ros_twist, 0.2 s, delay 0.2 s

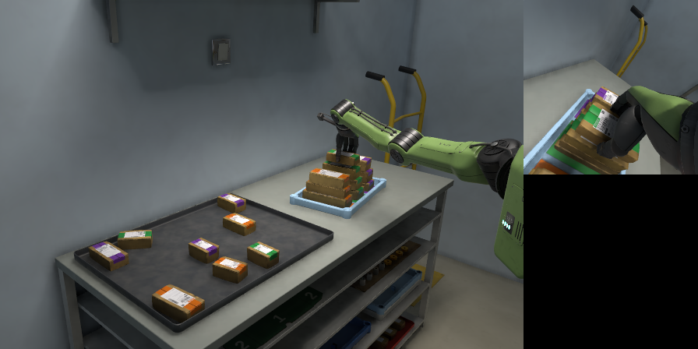R 309 -829 917, 7 -7 -100, -56 -83 2, 53, tips 16 11 124, 21 79 126, 4 79 126, -12 79 122. Base. Camera 667 823 1438, -3 -94 -34, -100 3 2

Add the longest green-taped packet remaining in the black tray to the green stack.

twist: {linear: {x: -0.002, y: 0.001, z: -0.018}, angular: {x: 0.00, y: 0.00, z: 0.00}}
gripper: {position: 0.039}
thumb: {thumb_x: 0.000, thumb_y: 0.000, thumb_z: 0.000}
index: {index_x: 0.000, index_y: 0.000, index_z: 0.000}
middle: {middle_x: 0.000, middle_y: 0.000, middle_z: 0.000}
ring: {ring_x: 0.000, ring_y: 0.000, ring_z: 0.000}
cmd_vel: {linear: {x: 0.000, y: 0.000}, angular: {z: 0.00}}
